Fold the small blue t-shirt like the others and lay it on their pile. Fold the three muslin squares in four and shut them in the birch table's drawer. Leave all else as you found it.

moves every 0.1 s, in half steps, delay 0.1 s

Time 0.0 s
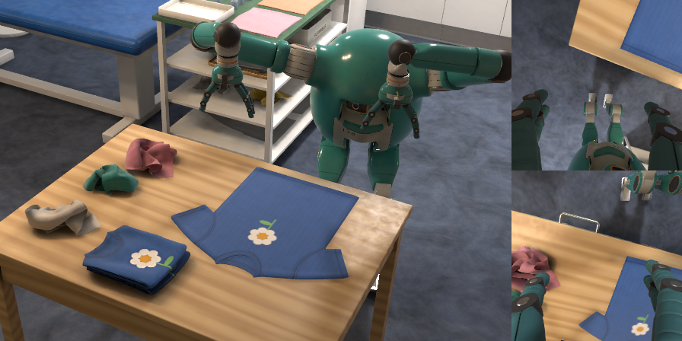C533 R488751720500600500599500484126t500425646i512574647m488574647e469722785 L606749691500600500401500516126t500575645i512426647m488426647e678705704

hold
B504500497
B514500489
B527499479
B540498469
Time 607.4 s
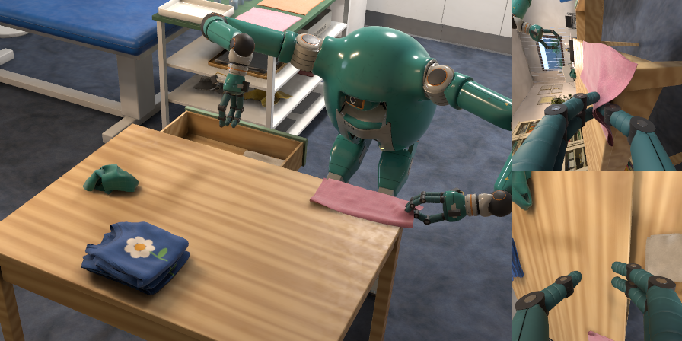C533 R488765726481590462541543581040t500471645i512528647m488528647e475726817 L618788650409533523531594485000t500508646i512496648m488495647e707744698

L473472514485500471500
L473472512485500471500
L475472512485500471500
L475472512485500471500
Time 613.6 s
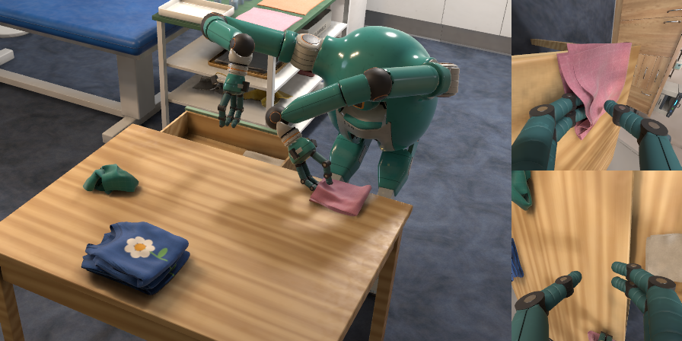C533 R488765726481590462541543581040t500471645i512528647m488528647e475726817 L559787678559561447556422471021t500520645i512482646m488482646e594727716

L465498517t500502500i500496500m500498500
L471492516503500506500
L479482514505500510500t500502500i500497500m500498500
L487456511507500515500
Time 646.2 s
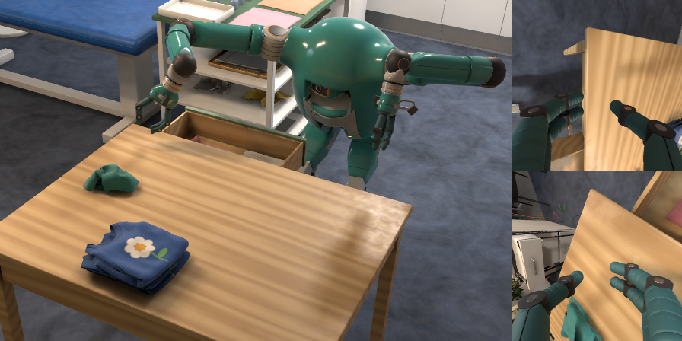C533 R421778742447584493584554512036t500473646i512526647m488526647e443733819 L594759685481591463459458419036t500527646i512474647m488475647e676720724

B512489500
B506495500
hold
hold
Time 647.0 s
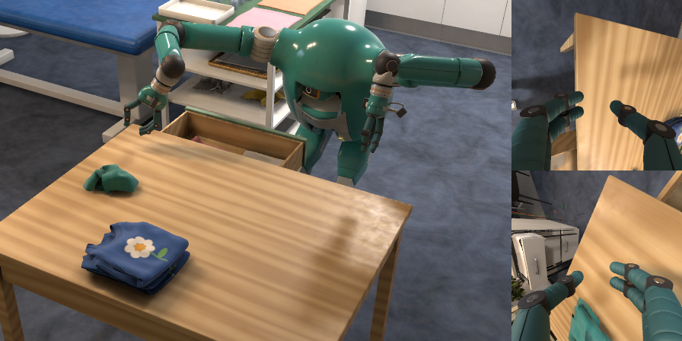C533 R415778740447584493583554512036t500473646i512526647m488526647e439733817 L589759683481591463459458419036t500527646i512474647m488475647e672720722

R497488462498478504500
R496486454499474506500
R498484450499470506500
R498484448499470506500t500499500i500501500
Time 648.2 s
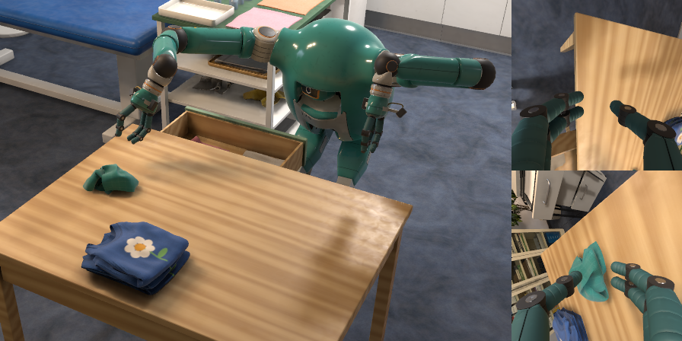C533 R413769710452577459556563553039t500471646i512527647m488527647e442735807 L589759682481591463459458419036t500527646i512474647m488475647e672720722

R494484448497470506500
R494486450497470506500e510498477
R497488460499476506500
R498490472498484504500
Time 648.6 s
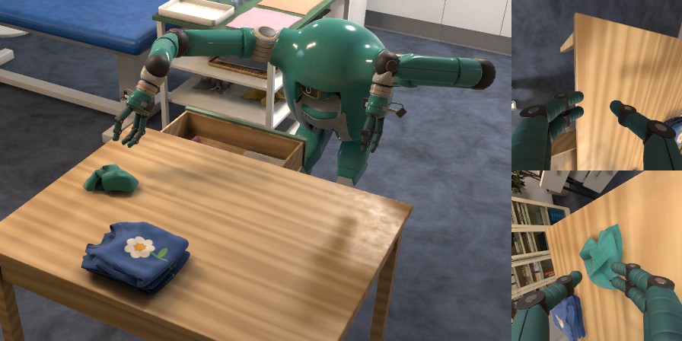C533 R412765697460575447538566564039t500471646i512527647m488528647e444734800 L589759682481591463459458419036t500527646i512474647m488475647e672719722

R499496484498490502500
hold
R500500500500500500500
hold
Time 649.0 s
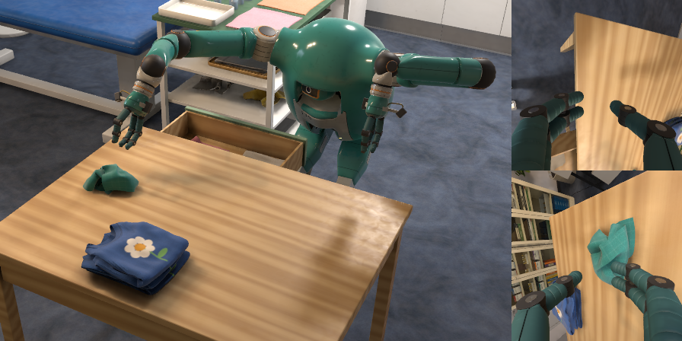C533 R412764694462574444533567566039t500471646i512527647m488528647e445735799 L589759683481591463459458419036t500527646i512474647m488475647e672719722

R500500502
R497506508
R493516515
R490524521498500502500
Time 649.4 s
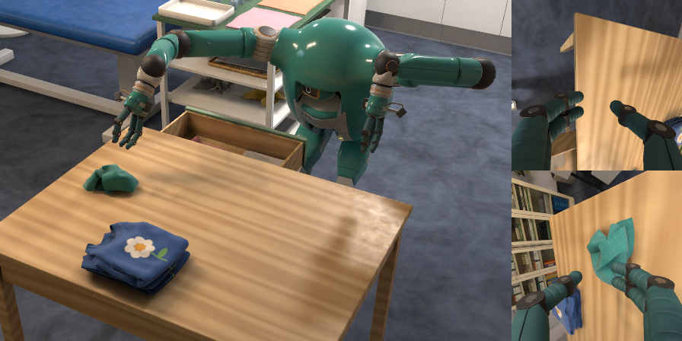C533 R412765696462574444534567566039t500471646i512527647m488528647e444735801 L589759682481591463459458419036t500527646i512474647m488475647e672719722

R488530523496500502500
R486532521496500500500
R487532517496500500500
R489528511496500502500
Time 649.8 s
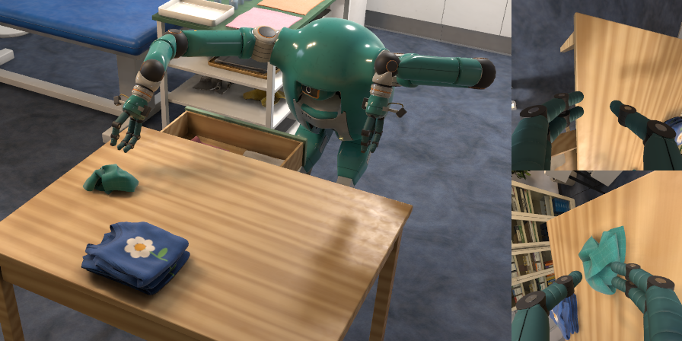C533 R409771700461572443533569564039t500471646i512527647m488528647e441738807 L589759683481591463459458419036t500527646i512474647m488475647e672719722

R493528507
R492528503498500500500
R490526499
R489526493
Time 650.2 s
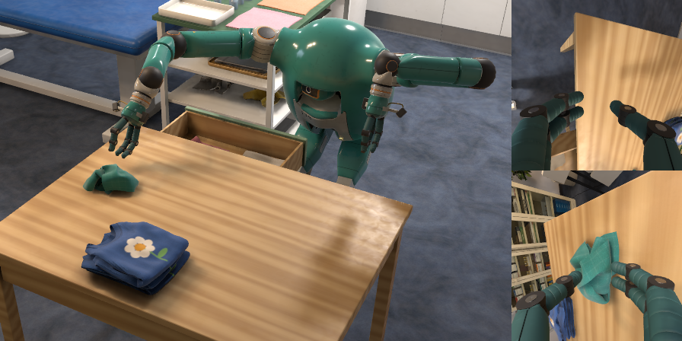C533 R407777701460571441532571563039t500471646i512527647m488528647e441740808 L589759682481591463459458419036t500527646i512474647m488475647e672719722

R489524487
R487522483
R487522483
R491518483
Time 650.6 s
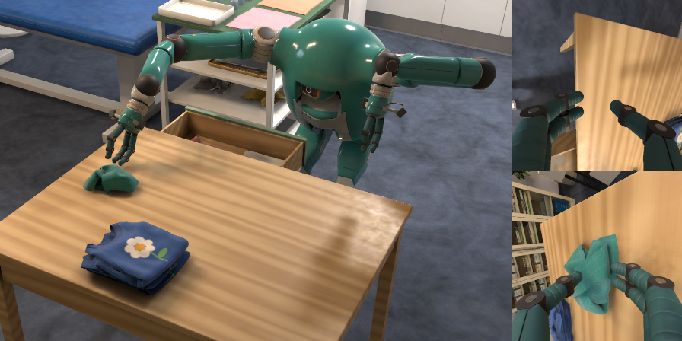C533 R405781699460571441532571563039t500471646i512527647m488528647e441743806 L589759682481591463459458419036t500527646i512474647m488475647e672719722

R493512487
R495506492
hold
hold
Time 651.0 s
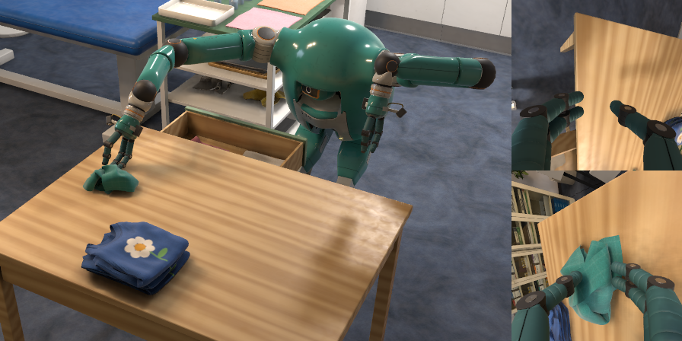C533 R403784696460571441532570563039t500471646i512527647m488528647e442744802 L589759682481591463459458419036t500527646i512474647m488475647e672719722

hold
hold
hold
R502500500
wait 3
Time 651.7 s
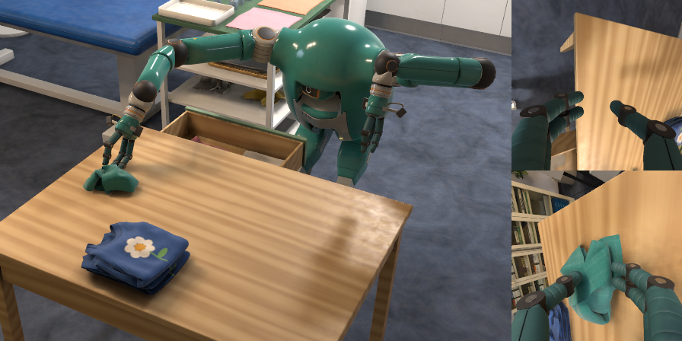C533 R403784696460571441532571563039t500471646i512527647m488528647e442744802 L589759682481591463459458419036t500527646i512474647m488475647e672719722

R504500498502500500500t500499500i500501500
R508500495m500501500
R511500491504500498500
R513500489506500497500t500499500i500501500
R511500487
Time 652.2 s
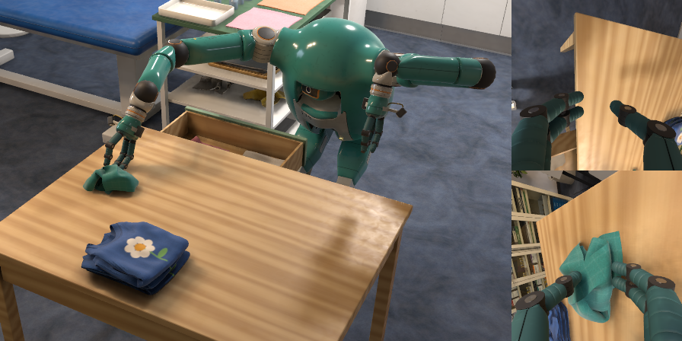C533 R404784695461572443533569564041t500471646i512528647m488528647e443744801 L589759683481591463459458419036t500527646i512474647m488475647e672719722

R509502487504500500500
R505504488
R505506486
R503508488
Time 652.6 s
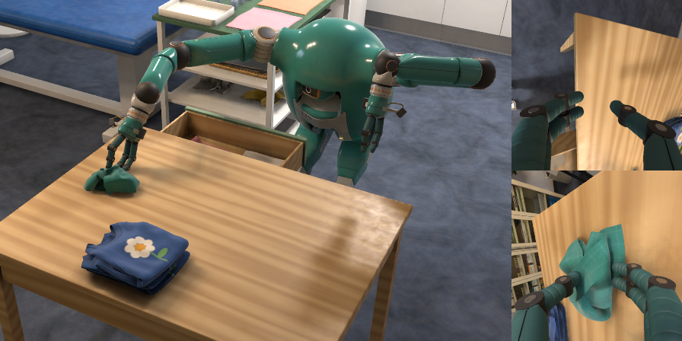C533 R407785692462574445533567566042t500470646i512529647m488529647e445745796 L589759682481591463459458419036t500527646i512474647m488475647e672719722

R499508492
hold
R500502498
hold
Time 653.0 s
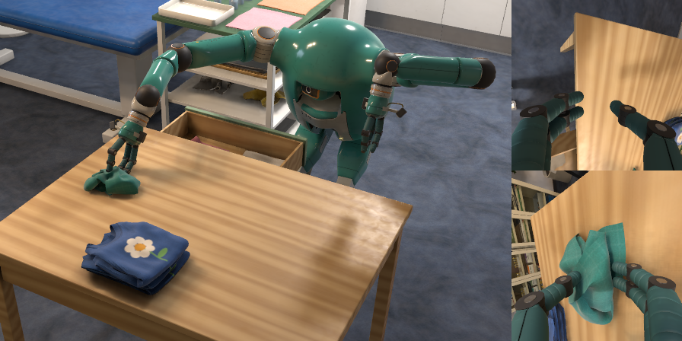C533 R407786690461574445533567566042t500470646i512529647m488529647e446745795 L589759683481591463459458419036t500527646i512474647m488475647e672719722

hold
Rt500503500i500497500m500497500
Rt500506499i500495499m500495499
Rt500512497i500491498m500491498
R498502500500500498500t500516495i500487497m500487497
Rt500514496i500489497m500489497
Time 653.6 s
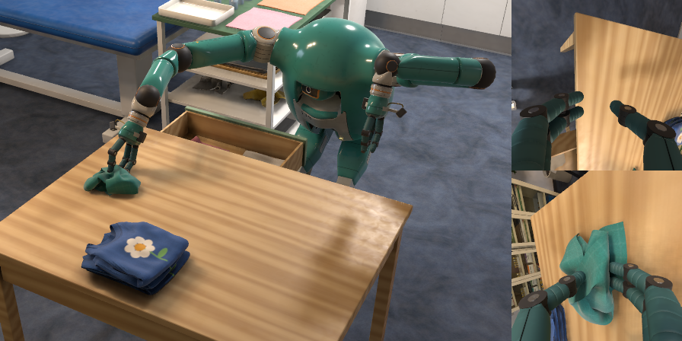C533 R407786690462574445534567566021t500482643i512520645m488520645e446745795 L589759682481591463459458419036t500527646i512474647m488475647e672719722

Rt500510497i500491498m500491498
Rt500506499i500493499m500493499
Rt500505499i500494499m500494499
R500502500t500504500i500495500m500495500
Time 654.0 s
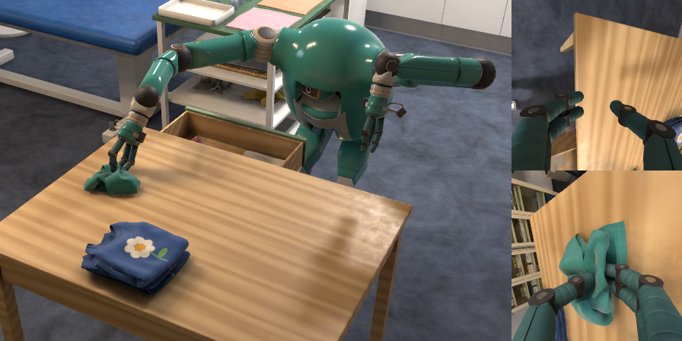C533 R407787690462574445534567566002t500491640i512511643m488511643e446745795 L589759682481591463459458419036t500527646i512474647m488475647e672719722

Rt500504500i500496500m500496500
Rt500504499i500495499m500496499
Rt500506499i500494499m500495499
Rt500506498i500494498m500494498
Ri500494498
Rt500507497i500493497m500493498
hold
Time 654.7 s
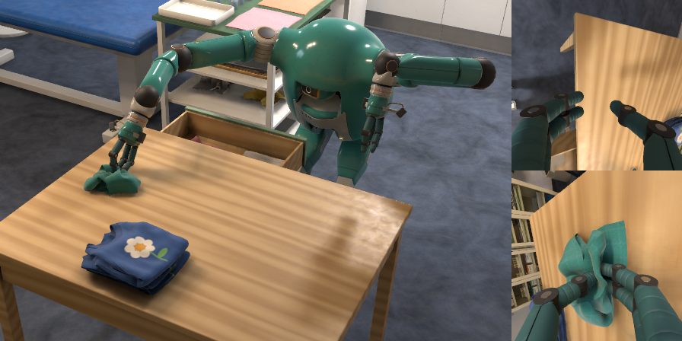C533 R407787690462574445534567566000t500493642i512508645m488508644e446745795 L589759682481591463459458419036t500527646i512474647m488475647e672719722

hold
Rt500507497i500493497
Rm500493497
hold
R502492502
R502476504
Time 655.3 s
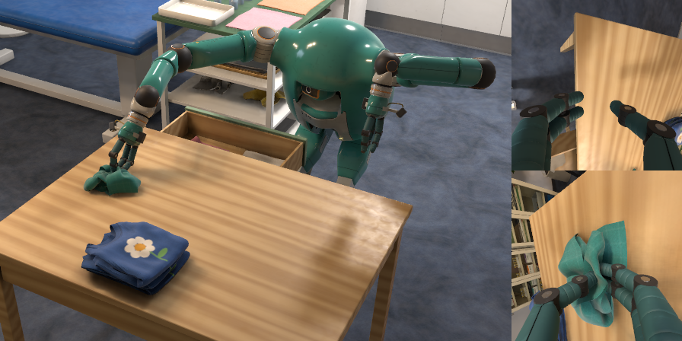C533 R407786690462574445534567566000t500494642i512508644m488507644e446745795 L589759682481591463459458419036t500527646i512474647m488475647e672719722

R506454505498498500500i500492497
R513436507
R517424509498498498500e497458512
R519420510498498498500e497458516
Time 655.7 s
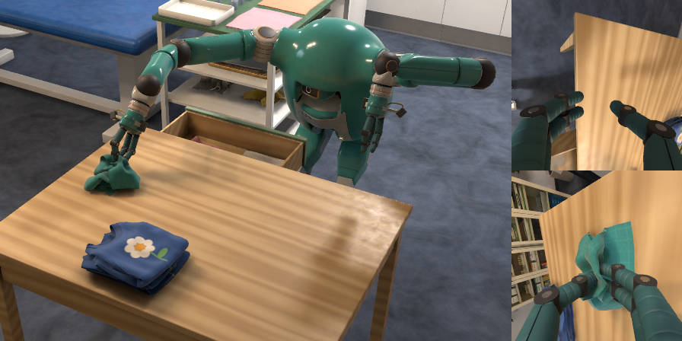C533 R409774692463573443533568566000t500494642i512508645m488507644e445739797 L589759682481591463459458419036t500527646i512474647m488475647e672719722

R521422510496498500500
R523426510496498500500
R525424508498498498500t500508497
R529428508498496496500
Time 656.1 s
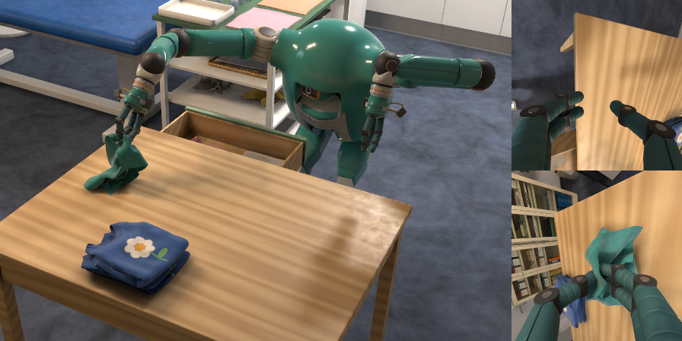C533 R414757694464572441533569564000t500494642i512508645m488507644e445732800 L589759683481591463459458419036t500527646i512474647m488475647e672720722

R535430507
R539432507498496498500
R543430504496496496500m500492497
R547432504496496496500
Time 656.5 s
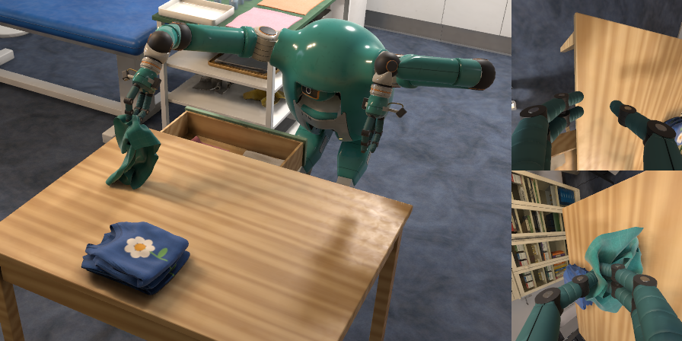C533 R422742695468571438532570564000t500494642i512508645m488508645e446727801 L589759682481591463459458419036t500527646i512474647m488475647e672720722

R552434504498496496500
R554436501498496496500i500491497
R556436501498496498500
R558438501498496498500t500508496
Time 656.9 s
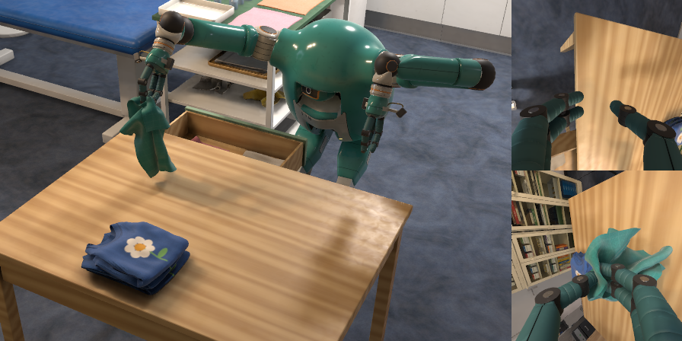C533 R434728696471571435532571563000t500494643i512507645m488507645e448721799 L589759682481591463459458419036t500527646i512474647m488475647e672720722

R558440501498496496500m500492497
R560444501498496496500t500509496
R560446503496496496500
R560448503496496496500
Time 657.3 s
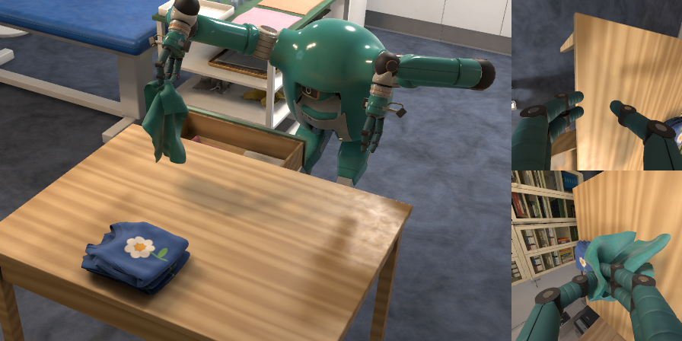C533 R447716696475570433532572562000t500494643i512507645m488507645e452716797 L589759682481591463459458419036t500527646i512474647m488475647e672720722

R560450503498496498500i500491496m500492497
R562452503498496498500e521468490
R564452501498496496500
R564454503498496496500
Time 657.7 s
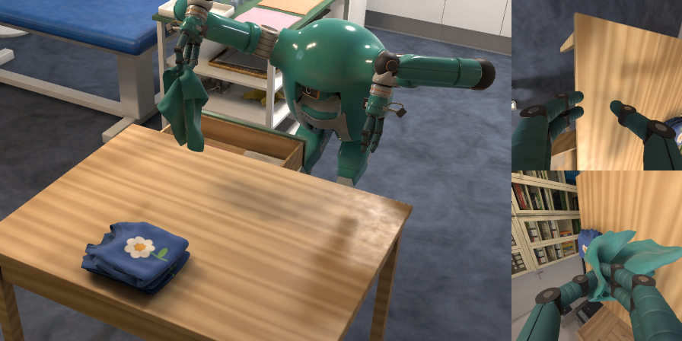C533 R460705697478569431531572562000t500494643i512507645m488507645e457709794 L589759682481591463459458419036t500527646i512474647m488475647e672720722

R566458502498496498500
R568458502496496498500
R570458500496496496500
R572460500496496496500
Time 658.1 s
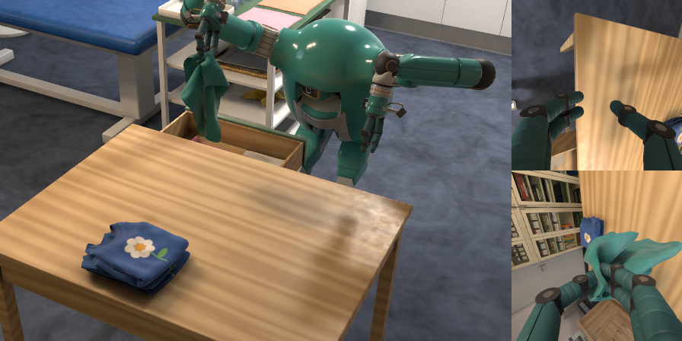C533 R475696697482567428531573561000t500494643i512507645m488507645e463704791 L589759683481591463459458419036t500527646i512474647m488475647e672720722

R572464502498496498500
R576464502498496498500
R570470500498496498500
R554478499498496498500
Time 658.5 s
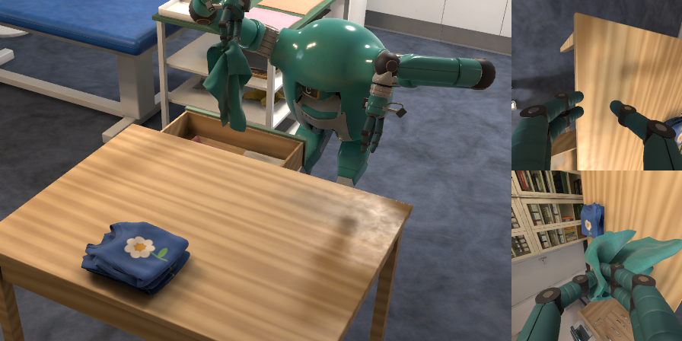C533 R491688697485566427530574560000t500494643i512507645m488507645e470699787 L589759682481591463459458419036t500527646i512474647m488475647e672720722

R534486501498498498500
R514494501
R504498500
hold
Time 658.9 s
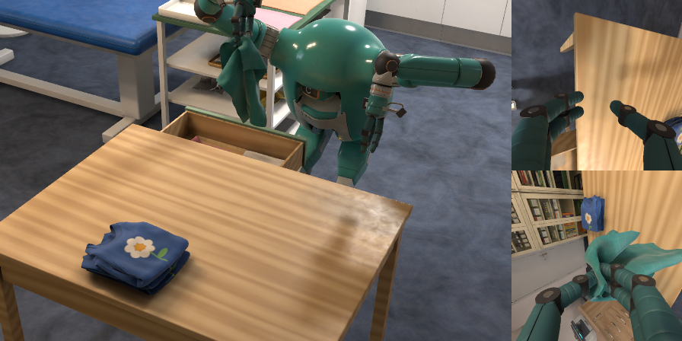C533 R495687697486566426530574560000t500494643i512507645m488507645e472697786 L589759683481591463459458419036t500527646i512474647m488475647e672720722

hold
hold
hold
hold
